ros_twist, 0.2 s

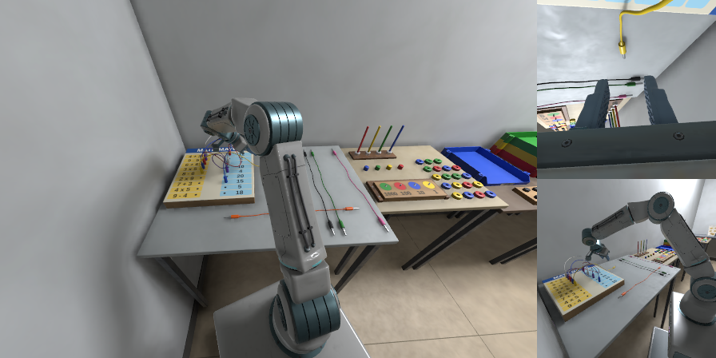R 644 -88 139, 10 -67 -73, 99 0 14, 36. Base. Head -23 43. Camera 0 118 587, 67 -29 -68, -39 -92 0

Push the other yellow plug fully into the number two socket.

twist: {linear: {x: 0.027, y: -0.231, z: -0.133}, angular: {x: -0.30, y: 0.40, z: -0.05}}
gripper: {position: 0.036}
cmd_vel: {linear: {x: 0.000, y: 0.000}, angular: {z: 0.00}}
head: {pan: 0.00, tilt: 0.00}
